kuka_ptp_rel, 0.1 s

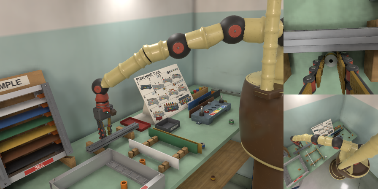R joints -55 85 9 27 0 59 34, 506 676 850, -1 0 -100, -36 93 0, 26. Torso joints 413. Base. Camera -640 997 1483, 86 -40 -33, -44 -89 -7

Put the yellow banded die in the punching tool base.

PTP_REL {A1 0.00, A2 -2.48, A3 0.94, A4 1.72, A5 0.00, A6 -0.21, A7 0.00}
GRIP(0.4)
